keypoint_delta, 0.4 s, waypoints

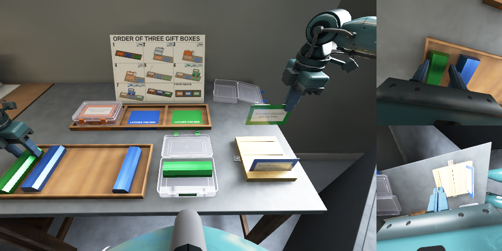R 299 299 405, 1 100 0, 1 0 -100, 1. L -524 439 339, 1 100 2, 100 -1 2, 49. Base. Head 0 43. Camera 478, 0 68 73, 100 0 0

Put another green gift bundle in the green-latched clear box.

R500500500500500504500500495 L500507501496500500505500500 B500500500
